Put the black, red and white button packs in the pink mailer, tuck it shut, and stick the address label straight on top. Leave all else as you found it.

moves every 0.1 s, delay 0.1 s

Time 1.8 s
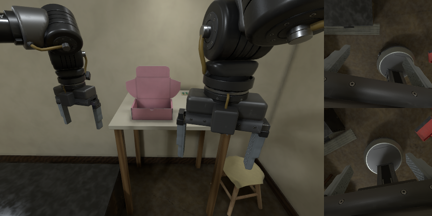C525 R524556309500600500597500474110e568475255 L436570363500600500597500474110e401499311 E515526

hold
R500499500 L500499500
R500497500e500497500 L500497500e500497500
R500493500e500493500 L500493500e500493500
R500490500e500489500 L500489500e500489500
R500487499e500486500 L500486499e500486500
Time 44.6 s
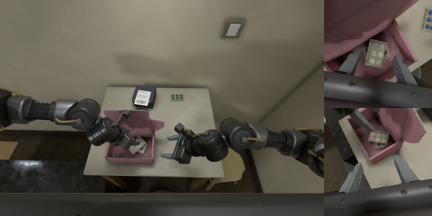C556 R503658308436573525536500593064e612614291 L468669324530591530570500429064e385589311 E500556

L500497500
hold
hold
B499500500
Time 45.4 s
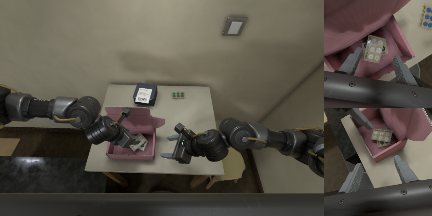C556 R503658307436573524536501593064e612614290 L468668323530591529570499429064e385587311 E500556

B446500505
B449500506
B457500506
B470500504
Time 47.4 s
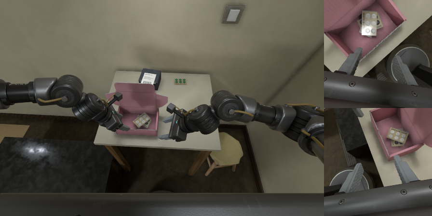C556 R499653329440577522523490597064e605605305 L457658339533592522551502414064e377577310 E500556

R496489552504492494500 L471480540500517504500e497472505
R502493552501497494500 L473485542501516506500
R508498551498502494500 L474490544502516507500
R513501550497505494500e484478517 L476494546502515508500
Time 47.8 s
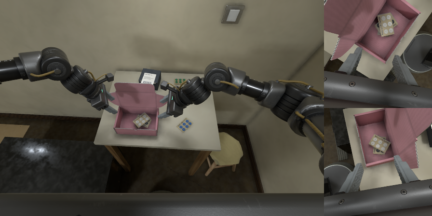C556 R499649351445581519513486598064e596594317 L444651357532594515528506404064e375565312 E500556

R514502546497506495500 L477497543502513508500
R511502535497505496500 L483498533502510507500
R508501523498504497500 L489498521502507505500
R504500511 L495499510
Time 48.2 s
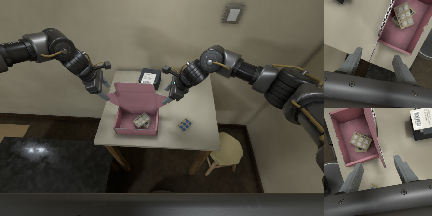C556 R503650368452586518519490598064e589586322 L436649373525596512510510401064e383560318 E500556

hold
hold
hold
R498504500499499500500 L502504500499501500500
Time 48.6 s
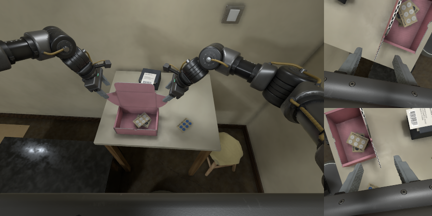C556 R504650370453586519520490597064e588585323 L435649375524596512508511401064e385560320 E500556

R495509500497498500500 L503510500497502500500
R491515500496497500500 L504518499495503501500
R489520500495496500460 L505522499495504501460
R490518500495496500460 L504519499496504501460
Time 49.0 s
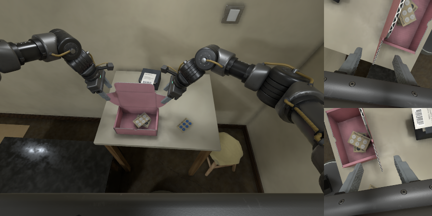C556 R502655370452587513517494598064e584586324 L437654374523597506504506400064e389562322 E500556

R493511500496497500460 L503513499497503500460
R497505500498499500460 L502506499498502500460
R499501499500500500468 L501501499499500500469
hold
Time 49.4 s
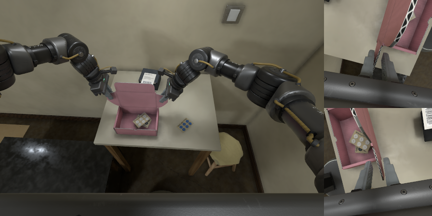C556 R499659370452587507513499599017e577587325 L438659374523597501500501400009e395565324 E500556

hold
hold
hold
R500500500500503500500 L500500499501498500500
R500500498501506500500 L500500498501494500500
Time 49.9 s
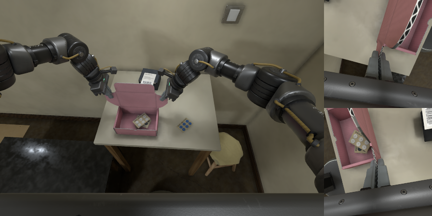C556 R499659370452587508513499599002e577587325 L438659374523597501501501400002e395565324 E500556

R499500496501511500500 L501500496501489500500
R498501495502515501500 L501500495502485499500e487501494
R498501495502517501500 L501500494502483499500e485502491
R497501494502518501500 L502500494502482499500
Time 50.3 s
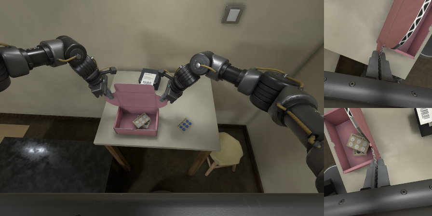C556 R499659369454587516528497596002e581591323 L438659373523597507516503401002e391566322 E500556

R497500495502519501500 L502500494502481498500
R497500495502519502500 L502500495502481498500
R497501495502519502500 L502501494502481498500
R497501495502519502500 L502501494502481498500
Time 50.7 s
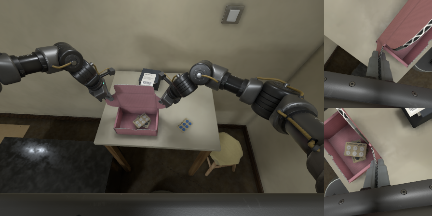C556 R498660367459586531553494585002e583597319 L438660371521596516541506409002e385569318 E500556

R497501495502518502500 L503501494502481498500
R497501495502519502500e492510496 L503501495502481498500
R496501496502519502500 L503501496502482498500
R496501496502519502500 L503501495502481498500e497504497
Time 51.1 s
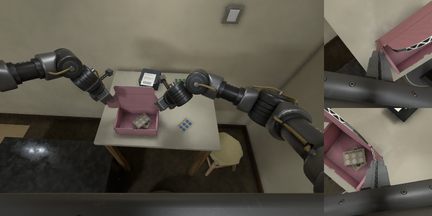C556 R497660365468584544574494567002e581602317 L439660368518595524565507424002e382572315 E500556

R496501496502518502500 L503501495502481497500e499503498
R496501496502518502500 L504501496502482497500
R496501496502519502500 L504501496502482497500
R496501497502519502500 L504501497502481497500
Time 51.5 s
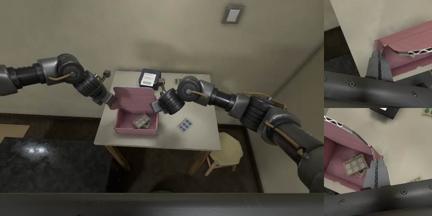C556 R495660363479581554590494544002e575607314 L440661366513594531583507445002e382574314 E500556

R496501498502518502500 L504501497501481497500
R496501498502518503500 L504501497501482497500
R496501497502518503500 L504501497502483497500
R496502496504517503500 L504501496504483496500
